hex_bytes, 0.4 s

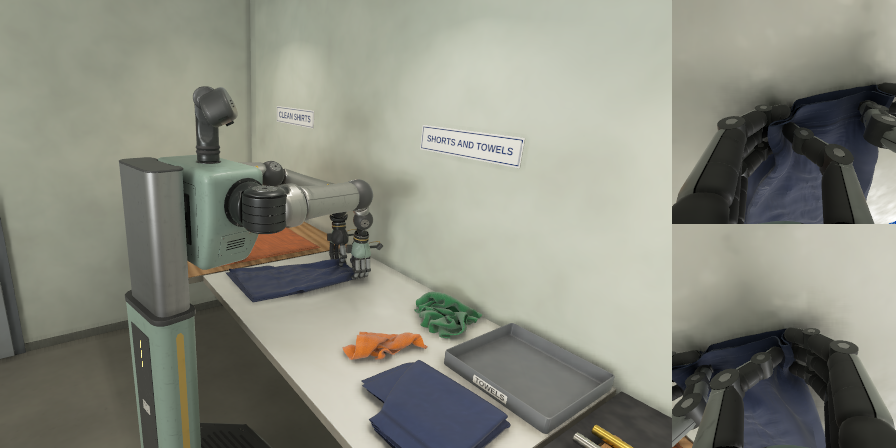R 118 703 1605, -3 100 9, 39 9 -92, 6, tips 0 -10 141, 23 10 144, 0 14 145, -23 12 144. L 51 701 1701, 8 98 -17, 36 -18 -91, 3, tips 0 7 142, 23 -3 143, 0 -14 146, -23 -6 144. Base. Camera 722, 1 30 95, 100 -5 0

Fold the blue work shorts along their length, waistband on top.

7FB7E8806800800800FFF80084D7D68007CC7ED8007C47F08007BB7EC8017F97F9800800800FFF80080080080080C805800800800800800800800800800
